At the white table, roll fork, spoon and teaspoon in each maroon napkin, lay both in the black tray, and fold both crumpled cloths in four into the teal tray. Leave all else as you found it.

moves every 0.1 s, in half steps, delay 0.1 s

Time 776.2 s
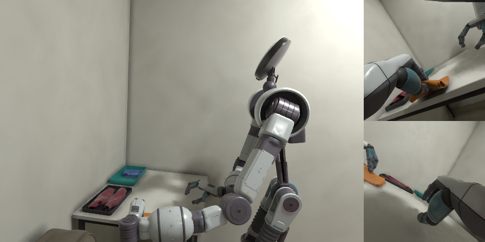C508 R523658592435570531438428531044t521526654i530590655m506590655e616635675 L455657541491572569505569428000t523452655i534435656m506437655e566624495

L502452524473500505500
L505450530473500505500
L506450535470500505500
L506454537468500506500
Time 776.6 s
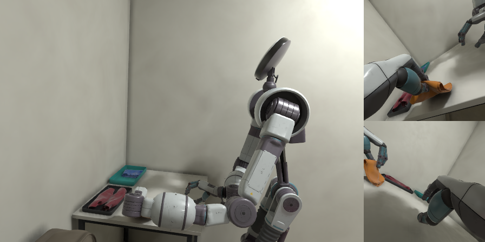C508 R523658592435570531438428531044t521526654i530590655m506590655e616635675 L456648546488585552503552415000t523452655i534435656m506437655e569624491

L506456537470500505500
L506458537471500503500
L503460537473500505500e483490499
L501464538474500504500
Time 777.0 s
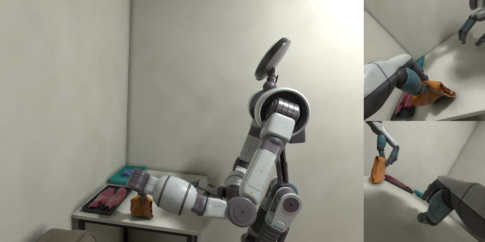C508 R523658592435570531438428531044t521526654i530590655m506590655e616635675 L457639553485594532502533406000t523452655i534435656m506437655e567622488

L500466537475500505500
L499468535477500504500
L499472533479500503500
L498480525483502501500
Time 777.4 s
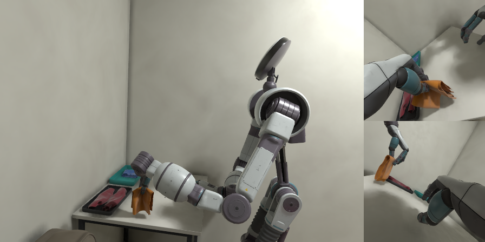C508 R523658592435570531438428531044t521526654i530590655m506590655e616635675 L456633560483597516501516401000t523452655i534435656m506437655e561619489

L500486518488502502500
L501492510494500502500
hold
L499498498500500500500
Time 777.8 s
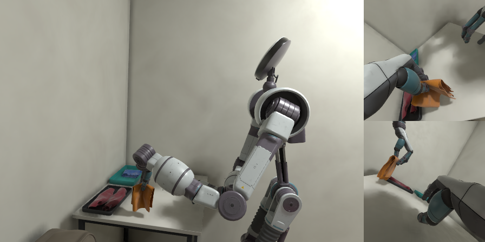C508 R523658592435570531437428531044t521526654i530590655m506590655e616635675 L456631562482598510501510401000t523452655i534435656m506437655e559618489

hold
hold
hold
hold
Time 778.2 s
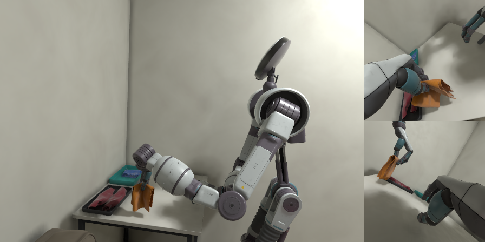C508 R523658592435570531437428531044t521526654i530590655m506590655e616635675 L456631562482598510501510401000t523452655i534435656m506437655e559618490

hold
hold
hold
hold
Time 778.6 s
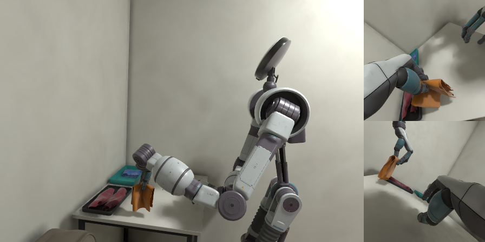C508 R523658592435570531437428531044t521526654i530590655m506590655e616635675 L456631562482598510501510401000t523452655i534435656m506437655e559618489

hold
hold
L497492518
L496484538
L494478558
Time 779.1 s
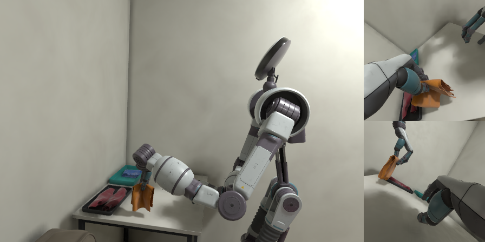C508 R523658592435570531437428531044t521526654i530590655m506590655e616635675 L456630565482598510501511401000t523452655i534435656m506437655e557617492

L493476566
L493478575
L491484576e472500553
L489490580e473500557
